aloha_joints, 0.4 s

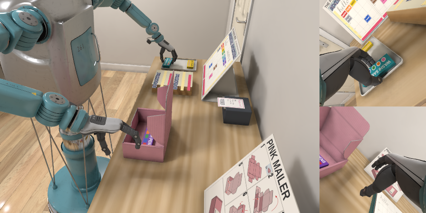R joints 54 104 -85 129 -13 -17 97, 392 -403 976, 34 7 -94, 92 17 34, 80, tips 15 -1 125, 21 94 125, 4 94 125. L joints 45 83 -82 75 132 -14 -46, 400 581 824, 0 0 -100, -100 6 0, 49, tips 15 -15 124, 21 -79 126, 4 -79 126. Torso joints 352. Base. Camera 586 -932 1489, -13 82 -56, 99 16 1
[0.784, 1.451, -1.434, 1.316, 2.306, -0.249, -0.808, 0.51, 0.015, -0.015, 0.124, 0.021, -0.079, 0.126, 0.004, -0.079, 0.126, 0.941, 1.812, -1.487, 2.250, -0.220, -0.291, 1.696, 0.84, 0.015, -0.001, 0.125, 0.021, 0.094, 0.125, 0.004, 0.094, 0.125, 0.352, 0.000, 0.000, 0.000]

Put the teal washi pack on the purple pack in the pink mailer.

[0.781, 1.449, -1.432, 1.314, 2.312, -0.248, -0.815, 0.26, 0.015, -0.019, 0.124, 0.021, -0.069, 0.126, 0.004, -0.068, 0.126, 0.939, 1.811, -1.484, 2.250, -0.217, -0.292, 1.693, 0.84, 0.015, -0.001, 0.125, 0.021, 0.094, 0.125, 0.005, 0.095, 0.125, 0.352, 0.000, 0.000, 0.000]
